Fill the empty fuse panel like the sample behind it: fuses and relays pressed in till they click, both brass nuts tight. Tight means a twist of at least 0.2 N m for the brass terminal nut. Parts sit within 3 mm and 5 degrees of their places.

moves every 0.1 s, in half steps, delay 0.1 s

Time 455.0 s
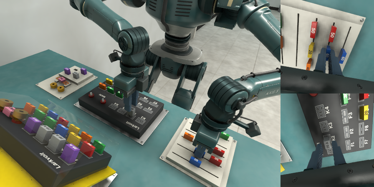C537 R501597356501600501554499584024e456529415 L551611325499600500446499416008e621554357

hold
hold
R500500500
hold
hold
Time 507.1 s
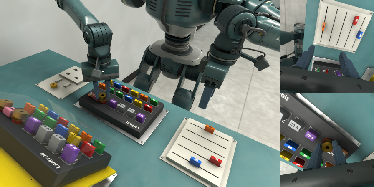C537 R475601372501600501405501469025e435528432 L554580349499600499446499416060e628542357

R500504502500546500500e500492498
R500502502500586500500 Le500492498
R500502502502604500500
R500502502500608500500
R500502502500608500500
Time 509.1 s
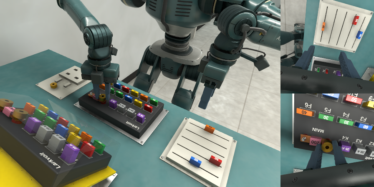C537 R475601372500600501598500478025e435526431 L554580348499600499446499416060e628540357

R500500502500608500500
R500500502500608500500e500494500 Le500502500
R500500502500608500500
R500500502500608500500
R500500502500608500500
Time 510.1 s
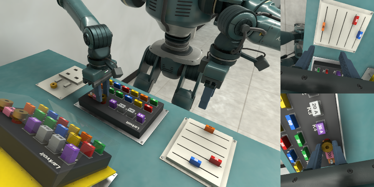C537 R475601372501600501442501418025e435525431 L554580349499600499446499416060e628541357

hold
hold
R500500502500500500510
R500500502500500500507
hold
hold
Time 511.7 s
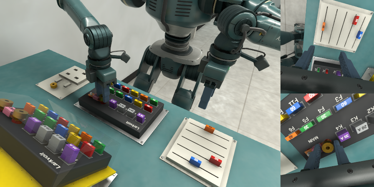C537 R475602372500600501573500431032e435527431 L554580349499600499446499416060e628540357

R500500500500392500500
R500500500500390500500
R500500500500390500500
R500500500500392500500
R500500500500390498500
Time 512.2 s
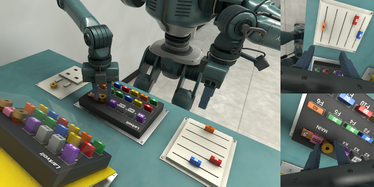C537 R475602372500600501596500526032e435527431 L554580349499600499446499416060e628540357

R500500500500390498500
R500500500500392500500
R500500500500392500500e500494498
R500500500500390500500
R500500500500390500500
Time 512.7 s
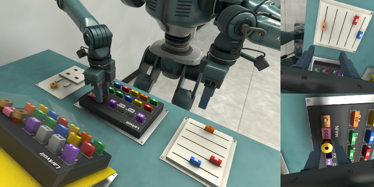C537 R475602372501600501527499596032e435527431 L554580349500600499446499416060e628541357

R500500500500392500500
R500500500500392500500
R500500500500392500500
R500500500500390500500
R500500500500390500500
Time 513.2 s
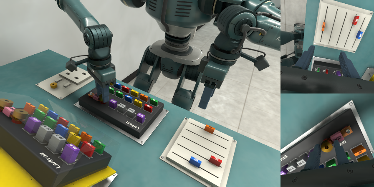C537 R475602372501600501432500573032e435528432 L554580349499600499446499416060e628541357

R500500500500392500500
R500500500500392500500
R500500500500390500500e500494500
R500500500500416500500
R500500500500458500500
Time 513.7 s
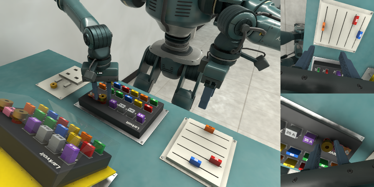C537 R475602372501600501402501479032e435528432 L554580349499600499446499416060e628541357

hold
hold
R500500500500502500468
hold
hold
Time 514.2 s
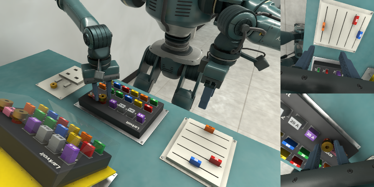C537 R475602372501600501408501462031e435527432 L554580349499600499446499416060e628541357

hold
R500500500500524500500
R500500500500568500500
R500500500500598500500
R500500500500608500500
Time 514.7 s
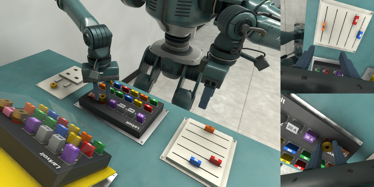C537 R475602372501600501401501484025e435528432 L554580349499600499446499416060e628541357

R500500500500610500500
R498500500500610500500e500492498
R498500500500610500500
R498500500500610500500
R498500500500608500500
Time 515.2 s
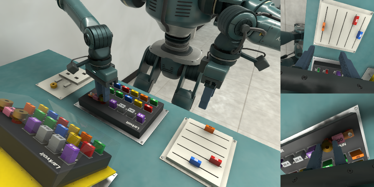C537 R476602372501600501435500576025e435527431 L554580349499600499446499416060e628541357

R498500502500608500500
R498500502500610500500
R498500502500610500500
R498500502500610500500e498494500
R497498504500610500500
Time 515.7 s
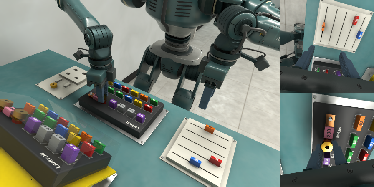C537 R476602371501600500532499595025e435528431 L554580348499600499446499416060e628541357

R497498504500610500500
R497498504500608500500
R497498504500608500500
R499498504502610500500e498496500
R499498504502610500500
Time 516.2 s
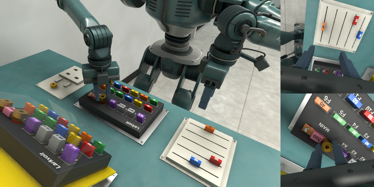C537 R475602371501600500598499522025e435527431 L554580348499600499446499416060e628541357

R499498506500610500500
R499498504500608500500e500492502
R501498504502608498500
R501498504502608498500
R501498504500610498500
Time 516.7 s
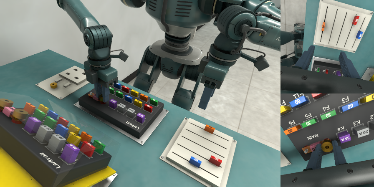C537 R475602371500600500569500428025e435526431 L554580348499600499446499416060e628541357

R501498504500610498500
R502498502500610498500e500494500
R502498502500610500500
R502498502500610500500
R502498502500584498500
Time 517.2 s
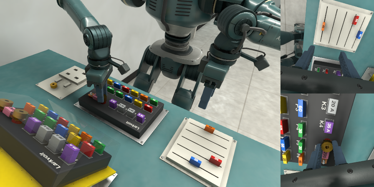C537 R475602372500600501473501404025e435525431 L554580349499600499446499416060e628540357

R502498500500540500500
R502498500500510500500
hold
hold
R502498500500500500510
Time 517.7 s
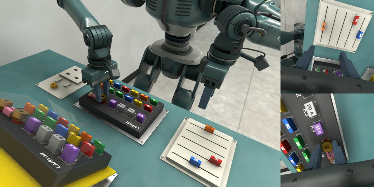C537 R475602372500600501439501421025e435525431 L554580349499600499446499416060e628540357

R502498500500500500507
hold
hold
R498500500500476500500
R498500500500432500500
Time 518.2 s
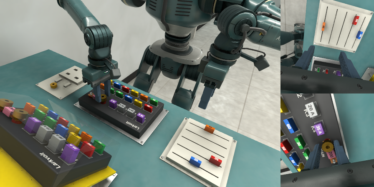C537 R475602372500600501441501420032e435525431 L554580349499600499446499416060e629540357

R500500500500400500500
R500500500500392500500
R500500500500392500500
R500500500500390500500
R500500500500390500500
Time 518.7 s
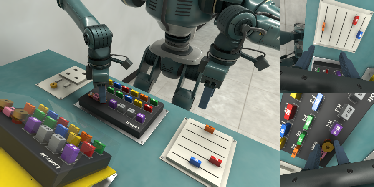C537 R475602372501600501529500404032e435526431 L554580349499600499446499416060e628540357

R498500500500392500500e500496500 Le500502500
R498500500500392500500
R500500500500390500500
R502500500500390500500
R500500500500390500500
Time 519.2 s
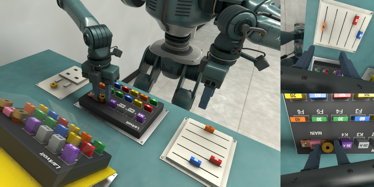C537 R475602372501600501597500475032e435526431 L554580349499600499446499416060e628540357

R500500500500392500500
R500500500500392500500
R500500500500392500500
R500500500500390500500
R500500500500390500500
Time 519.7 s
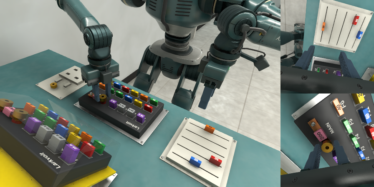C537 R475602372500600501571499570032e435527431 L554580349499600499446499416060e628540357

R500500500500390500500
R500500500500392500500
R500500500500390500500e500494498
R500500500500390500500
R500500500500392500500
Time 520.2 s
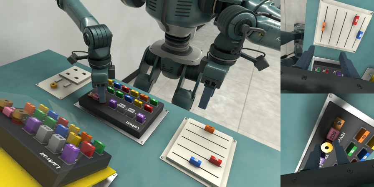C537 R475602372501600500476500597032e435527431 L554580349500600499446499416060e628541357

R500500500500392500500
R500500500500390500500
R500500500500390500500
R500500500500392500500
R500500500500392500500
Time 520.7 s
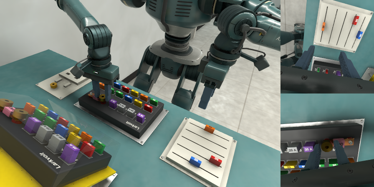C537 R475602372501600500405501530032e435528432 L554580349499600499446499416060e628541357

R500500500500390502500
R500500500500416502500
R500500500500460500500
R500500500
hold
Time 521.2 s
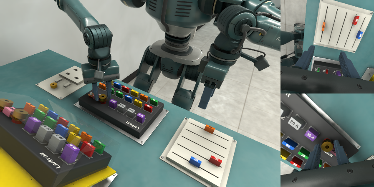C537 R475602372501600500408501462032e435528432 L554580349499600499446499416060e628541357

R500500500500500500468
hold
hold
R500500500
R500500500500526500500
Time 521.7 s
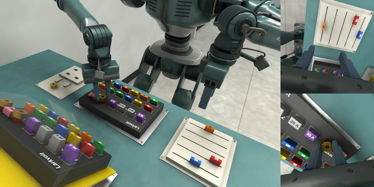C537 R475602372501600500408501462026e435528432 L554580349499600499446499416060e628541357

R500500500500568500500e503490494
R500500500500598500500
R500500500500608500500
R500500500500610500500
R498500500500608500500
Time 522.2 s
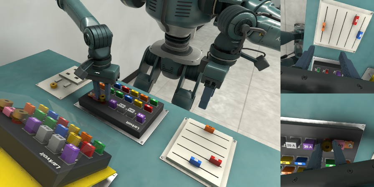C537 R475602372501600500406500535025e435527431 L554580349499600499446499416060e628541357

R498500500500610500500
R498500500500610500500
R498500500500608500500
R498500502500610500500e500494498
R498500502500610500500
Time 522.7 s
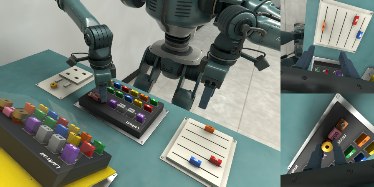C537 R476602372500600501481499598025e435528431 L554580349499600499446499416060e628541357

R498500502500610500500
R498500502500610500500
R497500504500610500500
R497500504500608500500
R497500504500610500500e498496502
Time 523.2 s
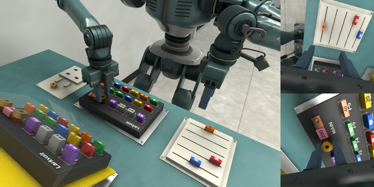C537 R476602371501600501574499567025e435527431 L554580348499600499446499416060e628541357

R497500504500610500500
R499500504500610500500
R499500504502610500500
R499500504502608500500e498494500
R499498504500608500500
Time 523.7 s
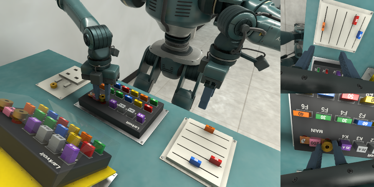C537 R475602371501600500596500470025e435527431 L554580348499600499446499416060e628541357

R499498504500608500500 L500500500
R501498504500610498500
R501498504500610498500e502492500
R501498504500610498500
R502498502500608500500
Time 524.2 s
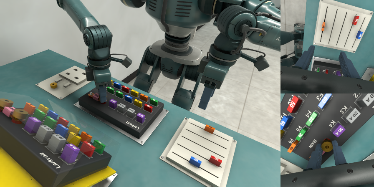C537 R475602372500600500524500403025e435526431 L554580348500600499446499416060e628541357

R502498502500610500500
R502498502500610498500
R502498502500584498500
R502498502500540500500
hold
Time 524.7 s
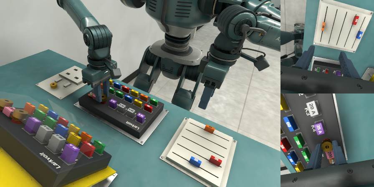C537 R475602372500600501440501420025e435525431 L554580348499600499446499416060e628541357

hold
R502498500500500500510
R502498500500500500507
R500498500500498500500
hold
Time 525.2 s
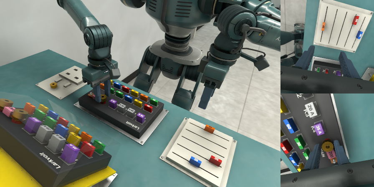C537 R475602372501600501439501421032e435525431 L554580349499600499446499416060e628541357

R498500500500492500500
R500500500500454500500
R500500500500414500500
R500502500500394500500
R500502500500392500500e500500500
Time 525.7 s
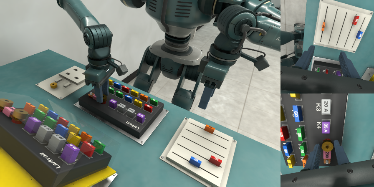C537 R475602372501600501478501402032e435526431 L554580348499600499446499416060e628541357

R500500500500392500500
R500500500500392500500
R500500502500390500500
R500500500500390500500
R500500500500390500500
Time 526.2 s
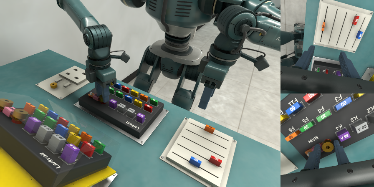C537 R475602372501600501572500431032e435526431 L554580348499600499446499416060e628541357

R500500500500392500500
R500500500500392500500e498498500
R500500500500390500500
R500498498500390500500
R500500500500390500500
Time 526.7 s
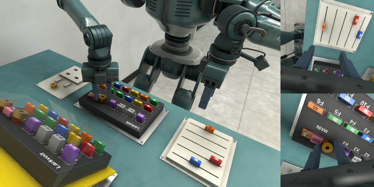C537 R475602372501600501596499527032e435527431 L554580348499600499446499416060e628541357

R500500500500392500500
R500500500500392500500
R500500500500390500500
R500500500500390500500e498494500
R500500500500390498500
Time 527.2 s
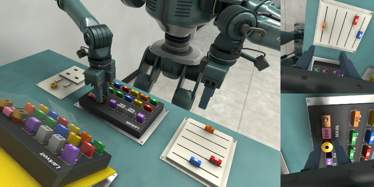C537 R475602372500600501527499596032e435528431 L554580348499600499446499416060e628541357

R500500500500392500500
R500500500500392500500
R500500500500390500500
R500500500500390500500
R500500500500390500500
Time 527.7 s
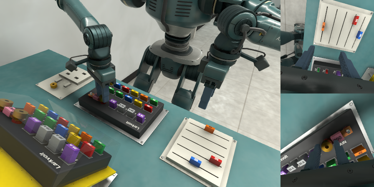C537 R475602372501600500431500573032e435527432 L554580348499600499446499416060e628541357

R500500500500392500500
R500500500500392500500
R500500500500392500500
R500500500500398500500
R500500500500436500500
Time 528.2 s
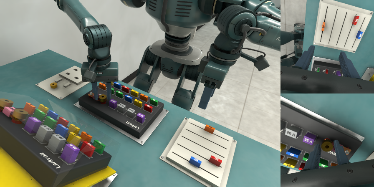C537 R475602372501600501402501480032e435528432 L554580348499600499446499416060e628541357

R500500500500478502500
hold
R500500500500500500468
R500500500
hold
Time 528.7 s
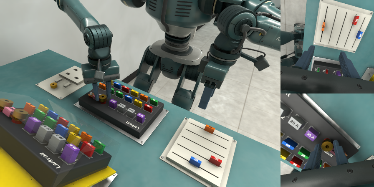C537 R475602372501600501408501462026e435528432 L554580348499600499446499416060e628541357

hold
R500500500500508500500e500492500
R500500500500546500500
R500500500500586500500
R500500500500606500500
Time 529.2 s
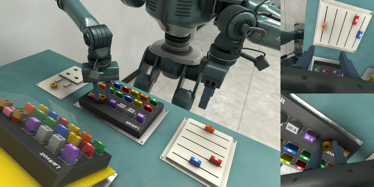C537 R475602372501600501401501485025e435527432 L554580349499600499446499416060e628541357

R500500500500608500500
R498500500500608500500
R498500500500610500500e500492498
R498500500500610500500
R498500500500610500500
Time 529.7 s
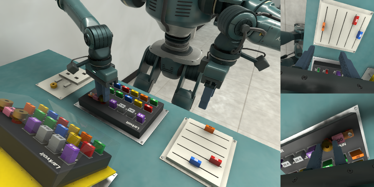C537 R476602372501600501435500576025e435527431 L554580348499600499446499416060e628541357

R498500502500610500500
R498500502500610500500
R498500502500608500500
R498500502500608500500
R497500504500610500500e498494502
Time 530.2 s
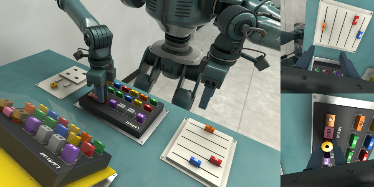C537 R476602371501600501531499595025e435527431 L554580348499600499446499416060e628541357

R497498504500610500500
R497498504500610500500
R497498504502610500500
R497498504502610500500
R499498504502610500500
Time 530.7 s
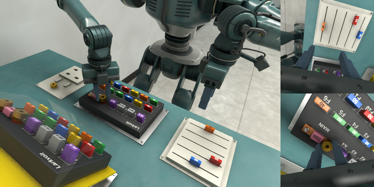C537 R475602371501600500598499521025e435527431 L554580348499600499446499416060e628541357

R499498506502608500500e498494500
R499498504502608500500
R499498504502610500500
R501498504500610500500
R501498504500608500500e502492500
